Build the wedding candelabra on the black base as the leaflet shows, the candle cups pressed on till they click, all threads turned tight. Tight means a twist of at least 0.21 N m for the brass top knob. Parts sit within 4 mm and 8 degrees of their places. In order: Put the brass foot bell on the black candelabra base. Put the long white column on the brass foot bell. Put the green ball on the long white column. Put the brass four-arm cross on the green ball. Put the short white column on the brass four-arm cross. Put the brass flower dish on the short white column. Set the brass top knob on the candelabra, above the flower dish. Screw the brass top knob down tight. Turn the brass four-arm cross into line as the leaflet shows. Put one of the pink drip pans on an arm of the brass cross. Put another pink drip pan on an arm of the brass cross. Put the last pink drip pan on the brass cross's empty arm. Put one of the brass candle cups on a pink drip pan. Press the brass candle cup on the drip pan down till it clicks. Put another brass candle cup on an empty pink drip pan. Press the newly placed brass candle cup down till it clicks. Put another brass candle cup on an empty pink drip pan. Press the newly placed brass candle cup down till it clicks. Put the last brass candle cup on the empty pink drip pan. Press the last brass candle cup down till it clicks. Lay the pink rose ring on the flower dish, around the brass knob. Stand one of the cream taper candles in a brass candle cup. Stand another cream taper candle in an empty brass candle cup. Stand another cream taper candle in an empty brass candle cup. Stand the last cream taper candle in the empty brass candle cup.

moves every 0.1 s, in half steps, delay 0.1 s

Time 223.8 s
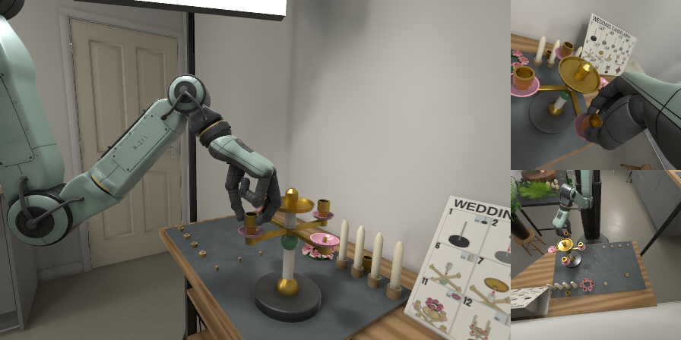C510 R503546380500600500598500478020t520536648i531575650m508575650r487551568e409545371

Rt501511497i498494498m500495498
Rt500504499i499498499m500498499
Rt500499500i500501500m500501500
hold
Ri500501500m500501500
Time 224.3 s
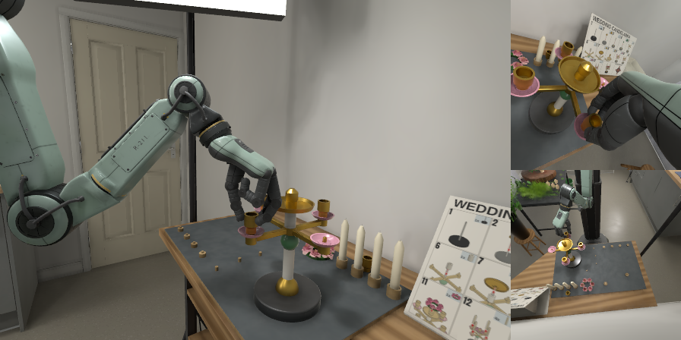C510 R503546380500600500598500478023t519534648i531576650m507576650r487551568e409545371

Rt500499500i500501500m500501500
Rt500497500i500503500m500503500
Rt500496500i500505500m500505500
Ri500504500m500504500r500500501
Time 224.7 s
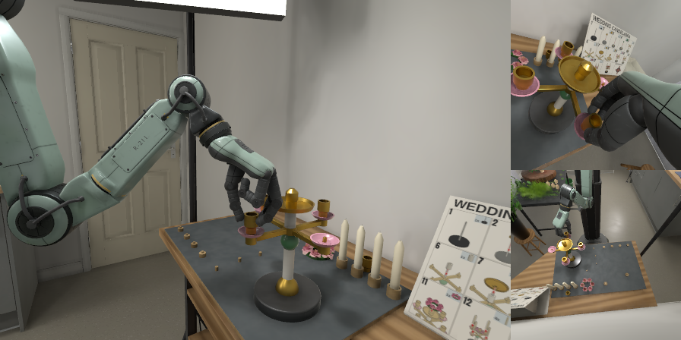C510 R503546380500600500598500478027t519532648i531578650m508578650r487551568e409545371

Rt500499500i500503500r500498505
Rr500499506
Rr500499506
R500498500m501500500r500499506
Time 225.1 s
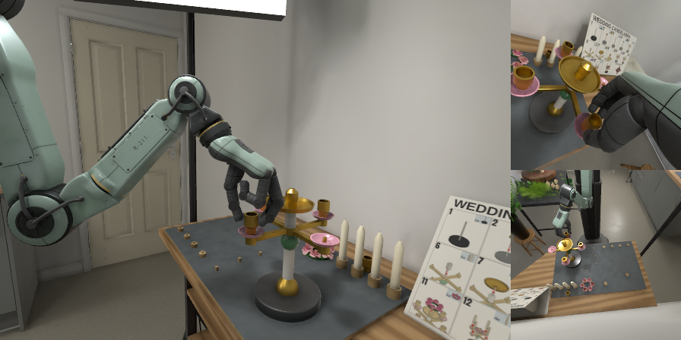C510 R503546380500600500598500478033t519530648i531582650m508582650r487550573e408545371

R498484502500500498500r500499505
R496470502t500501500i499498500m500498500r500499504
R498470502t500505500i499495500m500495500
R498482502t500508500i500491500m500495500
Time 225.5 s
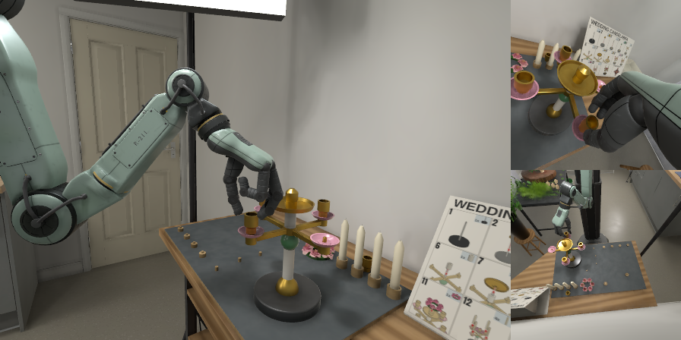C510 R503542380501600500598499478031t519531648i531581650m508581650r487549579e410544371

R500492500t500510500i500495500m500495500
Rt500504500i500495500m500495500
R500500500t500503500i500497500m500495500
Rt500504499i500496499m500497499
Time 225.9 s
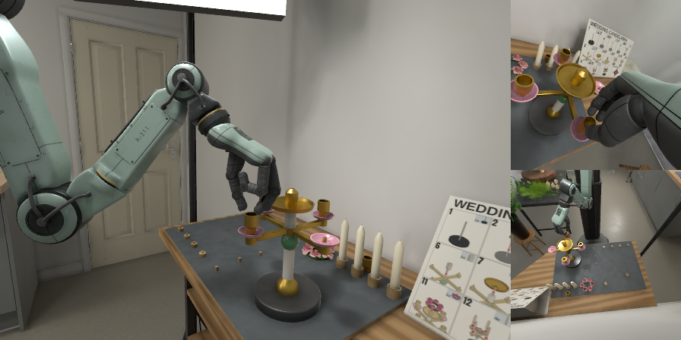C510 R503541381500600500598500478015t519539649i531573650m508574650r487548579e412544371

R500502500t502519494i498490497m499492496r500500497
R500504500t500501500i500499500m500499500r500500501
R500506500t501507498i499497499m500496499r500500499
R500510500t499491503i501505501m501503502r500500502
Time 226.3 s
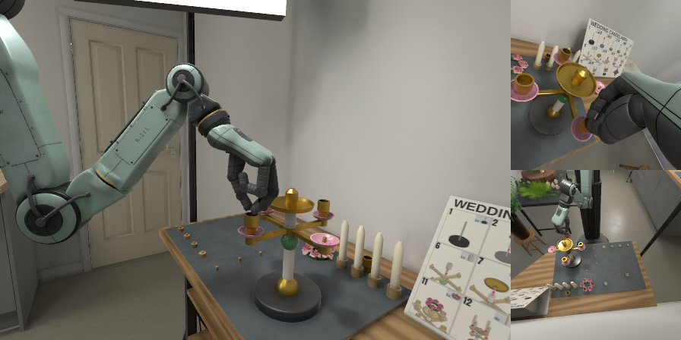C510 R503541381500600500598500478001t520548646i530568649m508569648r487548579e412544371

R500516500i501503501
R500520500t499493502
R500530500t499492503i501504502m500503502
R502538500t499491503i501505502m500504502
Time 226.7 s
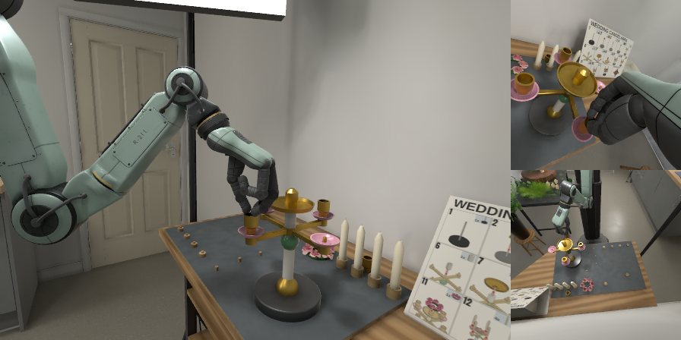C510 R503542381502600500598498478002t520547647i530567649m508568648r487548580e410544371

R502542500t498489503i501506502m500505502
R502546500t498488503i501507502
R504546499t498486503i501508502m500505502
Rt498485504m500506503
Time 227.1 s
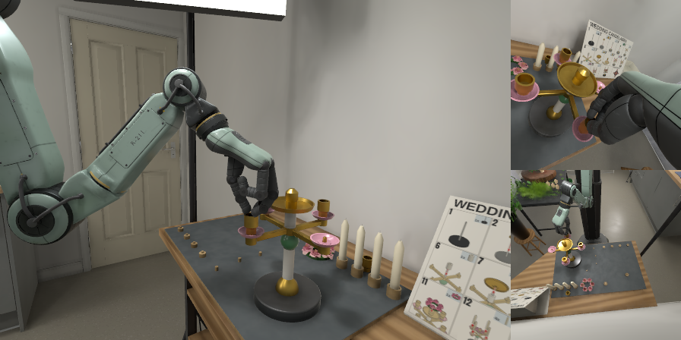C510 R503542381503600501598498478002t520548647i530568649m508569648r487548580e410544371

Rt498484504i502509503
Rt498483504i502510503m500507503
R502544498t498479504i502513503m500510504
R502532500t498474504i502518503m500514504
R500518500t498467503i502524503m500520503
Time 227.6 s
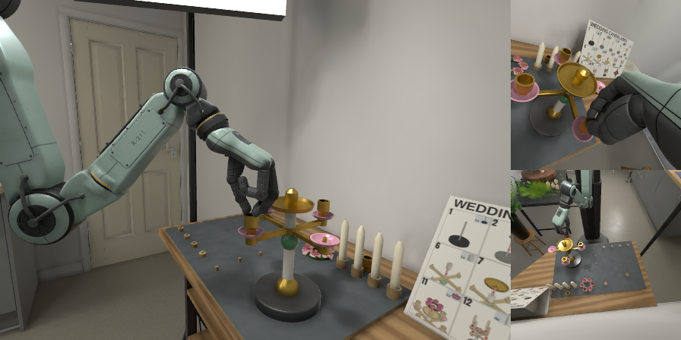C510 R503542381502600501598498478002t520547647i530568649m508569648r487548580e410544371

R500506500t500482501i502525503m501522503
R504498499t501503499i502525503m501520503
R504496499t501512498i499498499m501511502
Ri499489499m500494499
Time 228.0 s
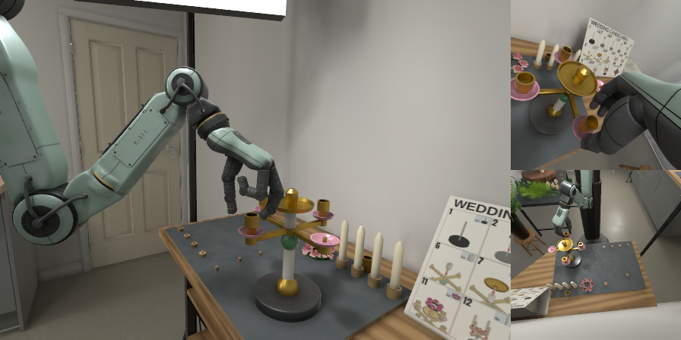C510 R503542381501600500598499478052t519520650i532593651m508590651r487548580e411544371

R496504501i499488498m500489498
R498514500t500502500i500494499
R502518500
R502518500t500499500
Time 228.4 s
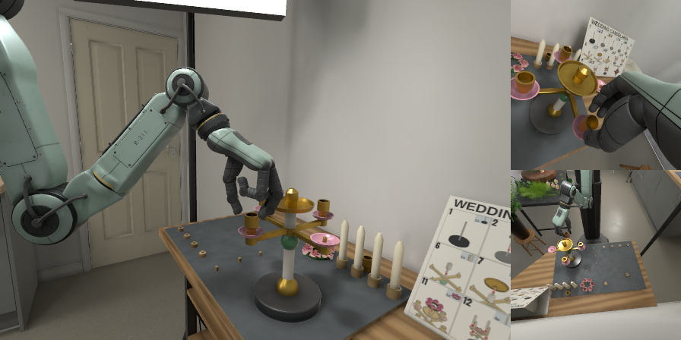C510 R503543381500600500598500478033t519530648i531582650m508583650r487548580e410544371

R502512500t500502500i500496500m500496500
R502504500t500505500i500493500m500492500
Rt500509500i500496500m500495500
R498502500t500504500i500495500m500501500
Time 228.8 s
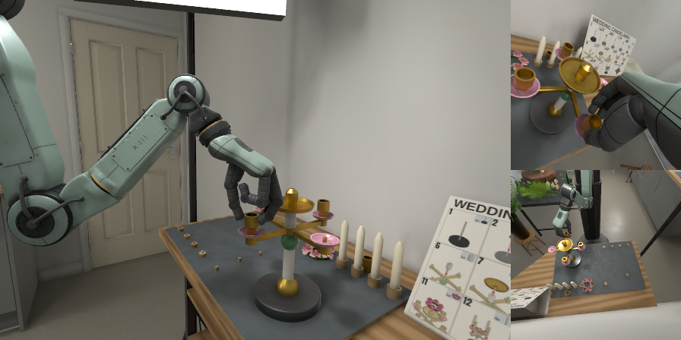C510 R503546381500600500598500478027t519532649i531578650m508579650r487548580e408545371

R498502500t500499500i500498500m500498499
R500500500t500503499m500495499r500500499
R500496500t501506498i499497499m499493498r500500496
R498492500t501507498m499495498
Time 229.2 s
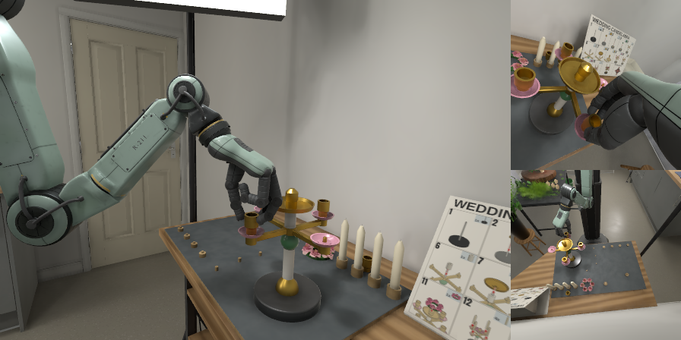C510 R503546381500600500598499478024t519534649i531576650m509578650r487548580e408545371

R498492500t501508498i499496499m500494498r500500496
Rr500500497
R498494500t500509498i499495498m500493498r500500497
Rr500500497
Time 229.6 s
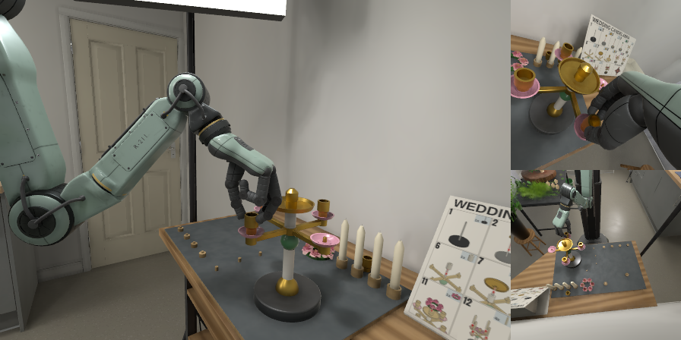C510 R503545380500600500598500478022t520536648i531576650m508578650r487549575e409545371

Rt500507499i499496499m500495498
R498496500t500502499i500499500m500498499r500500501
R498498500t500499500i500500501m500501500
Ri500501500
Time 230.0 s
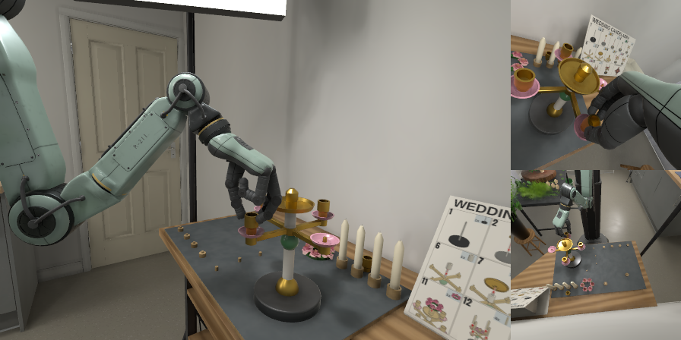C510 R503545380500600500598500478023t520535648i531576650m508578651r487549573e409545371

Rt500499500i500501500m500501500
Rt500499500
R500504500t500497500i500503500m500503500
Rt500496500i500504500m500505499
Rt500497500r500500501
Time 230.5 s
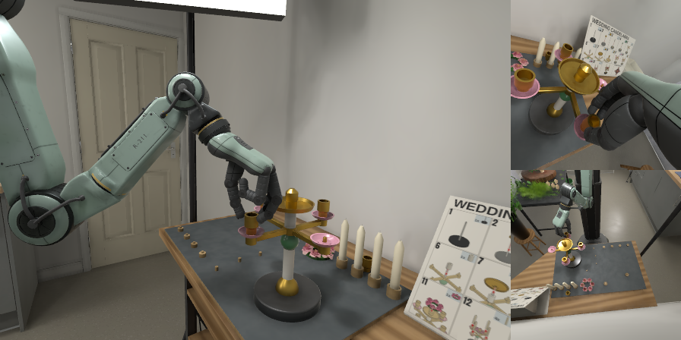C510 R503545381500600500598499478026t520534648i531578650m508580651r487549574e409545371

Rt500498500i500503500m500502500r500500503
Rm500499500r500500504
R500496500t500499500r500500504
R504478499r500500503
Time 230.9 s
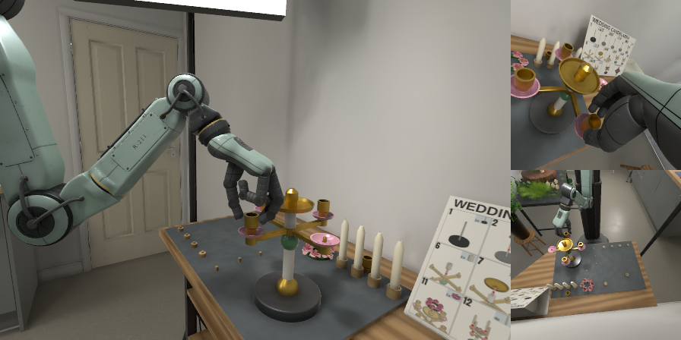C510 R503545381500600500598500478034t520531648i531582650m508584650r487548576e408545371

R514460500
R537452503
R562452508
R580460512
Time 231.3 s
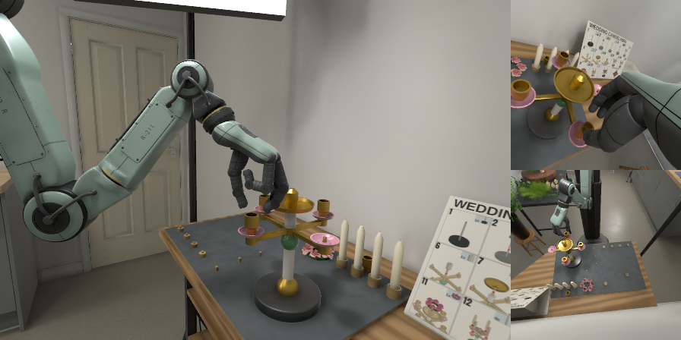C510 R507538381501600500598499478034t519530648i531583650m508583650r487548579e417543372

R591472517
R595480518
R597482518
R595484518
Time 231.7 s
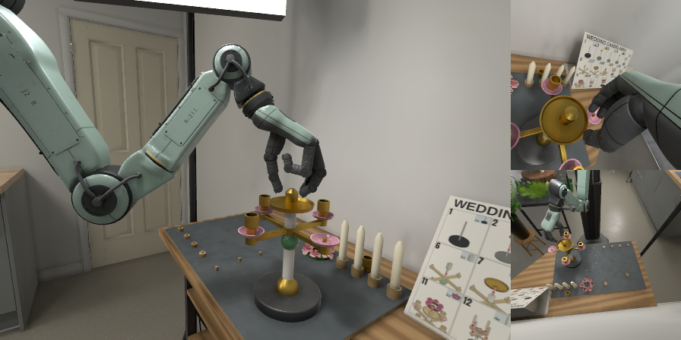C510 R526531384500600500598500478034t519530648i531583650m508583650r487548579e436535376

R591486517
R574490513
R552494510
R525496505
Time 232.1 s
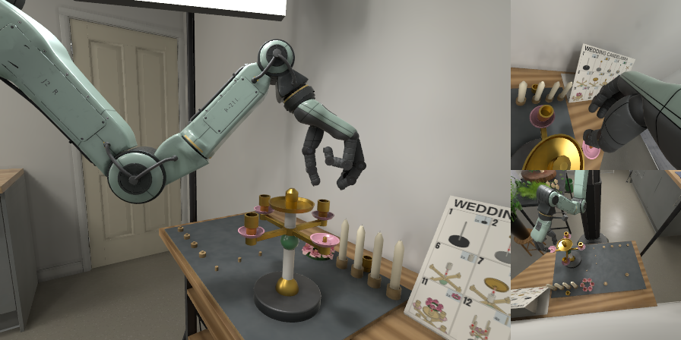C510 R545528387499600500598501478034t519530648i531583650m508583650r487548579e450525378

hold
hold
hold
hold
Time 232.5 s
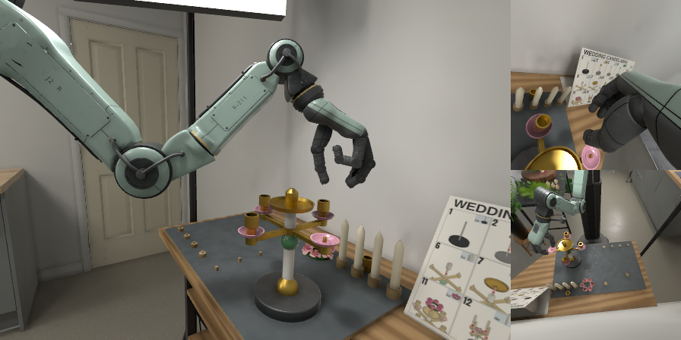C510 R548527388500600500598500478034t519530648i531583650m508583650r487548579e452524378

hold
B504500500
R500500500 B514500500
B527500500
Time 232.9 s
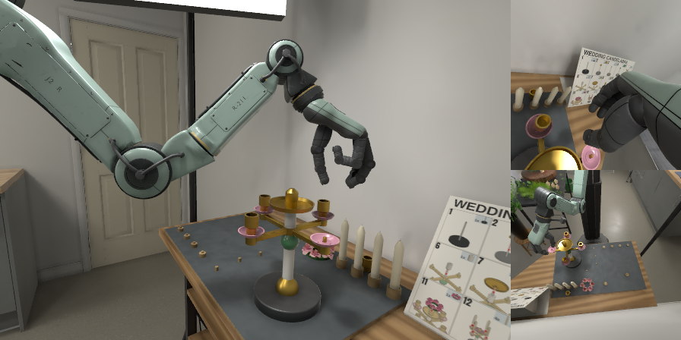C510 R549527388500600500598500478034t519530648i531583650m508583650r487548579e452524379

B539500501
B547500501
B549500500
B545500500
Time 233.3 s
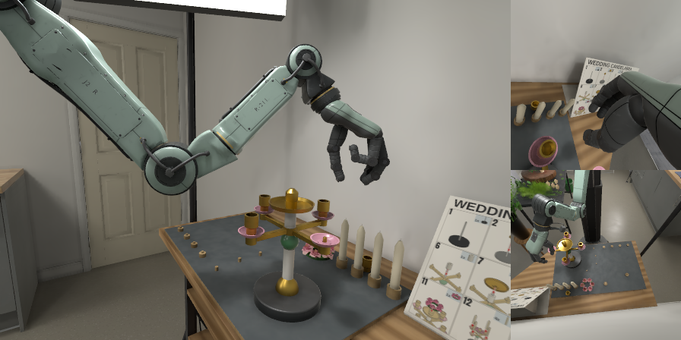C510 R562528397501600500598499478034t519530648i531583650m508583650r487548579e465524387

B536500500
B524500500
hold
hold
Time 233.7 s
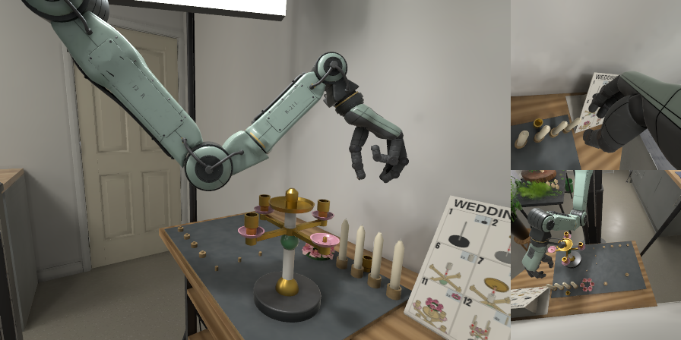C510 R576528407500600500598500478034t519530648i531583650m508583650r487548579e479524396

hold
hold
hold
hold
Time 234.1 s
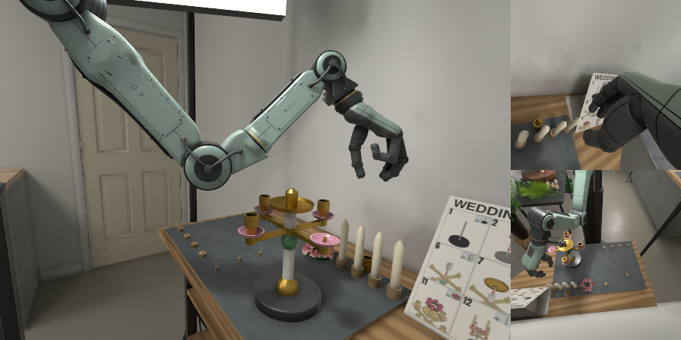C510 R575527406501600500598499478034t519530648i531583650m508583650r487548579e479524396

R502506502
R498516498e500518500
R496532499e500536500
R500540500e500544500
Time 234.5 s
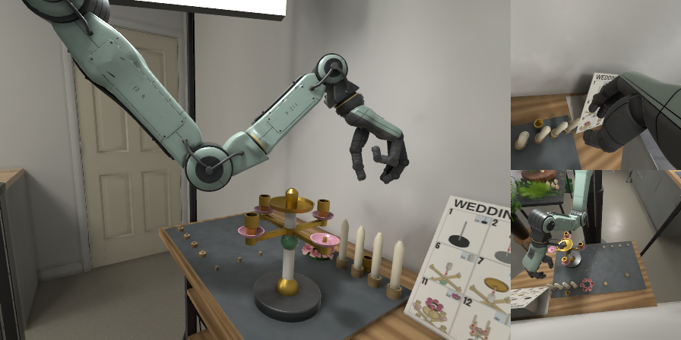C510 R576529406500600500598500478034t519530648i531583650m508583650r487548579e479525396

R502538502e502540500
R502526500e502528500
R500510500
hold
